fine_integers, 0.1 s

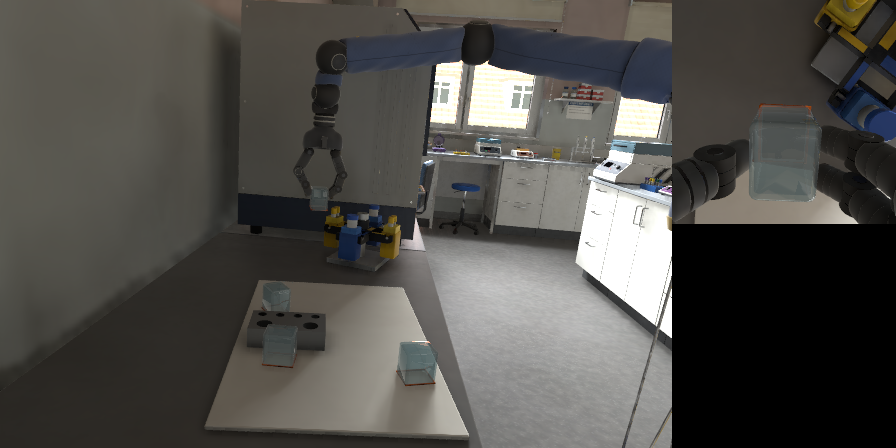R 902 -544 239, 1 0 -100, -100 -7 -1, 40, tips 0 -32 176, 15 31 178, -15 31 178. Base. Camera 934 781 463, -6 -97 -24, -100 5 7
90181,-54402,23928,-22929,21354,-38,4042,0,-3198,17585,1517,3068,17782,-1517,3119,17778,0,0,0

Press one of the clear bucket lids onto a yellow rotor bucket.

87832,-60144,24035,-20573,23632,-30,2599,0,-846,16711,1517,1079,17189,-1517,1228,17186,7,4,0
